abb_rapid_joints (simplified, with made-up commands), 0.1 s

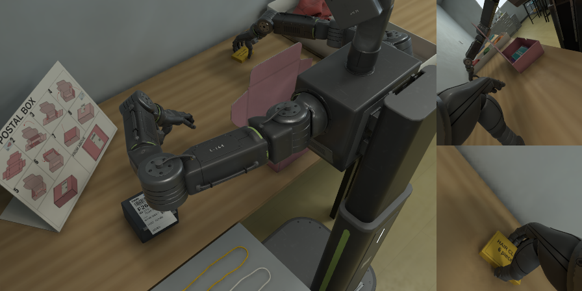R joints 62 33 -69 51 64 -42 7, 691 -265 15, 0 0 -100, 98 20 0, 50, tips 13 8 105, 18 71 106, 3 70 105, -11 70 102, -23 66 92. L joints 79 82 -88 109 122 -67 -73, 398 298 143, 0 -3 -100, 1 100 -3, 81, tips 12 25 95, 17 -104 97, 3 -104 96, -11 -104 93, -24 -100 76. Torso joints 697. Base. Camera -332 794 1076, 50 -45 -74, -67 -75 1
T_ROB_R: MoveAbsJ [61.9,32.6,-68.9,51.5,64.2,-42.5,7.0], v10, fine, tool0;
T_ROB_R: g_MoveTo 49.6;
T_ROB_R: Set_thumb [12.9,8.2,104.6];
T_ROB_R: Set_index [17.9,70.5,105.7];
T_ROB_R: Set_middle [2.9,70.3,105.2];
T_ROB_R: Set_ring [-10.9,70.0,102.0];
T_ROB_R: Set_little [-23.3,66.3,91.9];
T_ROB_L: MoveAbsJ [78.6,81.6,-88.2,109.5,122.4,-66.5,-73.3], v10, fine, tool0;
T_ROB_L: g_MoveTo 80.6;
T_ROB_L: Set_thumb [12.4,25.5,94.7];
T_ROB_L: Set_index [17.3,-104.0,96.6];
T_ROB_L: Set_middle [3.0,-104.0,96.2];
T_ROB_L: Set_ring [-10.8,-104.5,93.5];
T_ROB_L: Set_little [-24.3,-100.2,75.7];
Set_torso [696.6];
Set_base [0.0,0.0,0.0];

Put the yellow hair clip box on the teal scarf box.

T_ROB_R: MoveAbsJ [62.6,33.4,-68.8,52.9,64.0,-43.7,7.7], v60, fine, tool0;
T_ROB_R: g_MoveTo 34.7;
T_ROB_R: Set_thumb [12.4,25.3,102.7];
T_ROB_R: Set_index [17.8,61.0,105.2];
T_ROB_R: Set_middle [3.1,63.7,104.2];
T_ROB_R: Set_ring [-10.5,67.0,101.4];
T_ROB_R: Set_little [-23.2,65.8,91.9];
T_ROB_L: Set_thumb [12.5,25.6,94.6];
T_ROB_L: Set_index [17.5,-105.8,94.2];
T_ROB_L: Set_middle [3.0,-104.0,96.1];
T_ROB_L: Set_ring [-10.8,-104.6,93.4];
T_ROB_L: Set_little [-24.6,-101.0,74.8];
